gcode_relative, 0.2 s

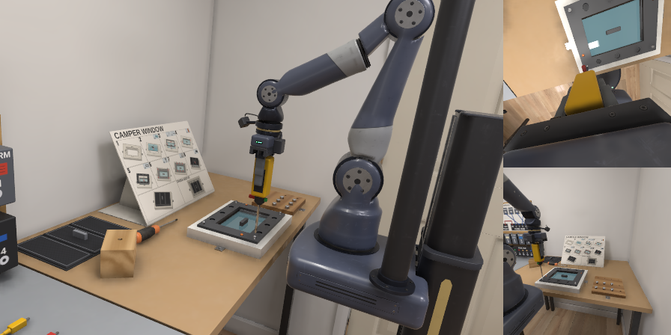R 298 26 212, 1 0 -100, 2 -100 0, 42. Base. Camera -28 899 481, 37 -90 -25, -91 -40 11

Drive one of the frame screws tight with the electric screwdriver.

G91 G1 X0.0 Y0.0 Z0.0 A0.0 B0.0 C0.0 S32.0
